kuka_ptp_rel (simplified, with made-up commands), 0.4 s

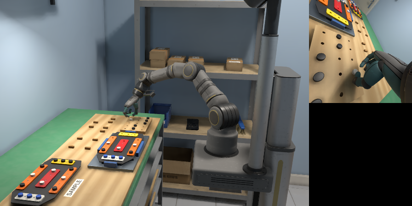R joints 53 49 24 66 21 64 -91, 522 -242 46, 0 0 -100, 72 70 0, 9, tips 14 24 90, 15 55 91, 5 37 62. Torso joints 496. Base. Camera 155 1283 608, 15 -94 -30, -99 -16 1

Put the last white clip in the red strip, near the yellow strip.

PTP_REL {A1 -0.02, A2 0.01, A3 0.01, A4 0.02, A5 0.00, A6 -0.05, A7 0.01}
GRIP(8.7)
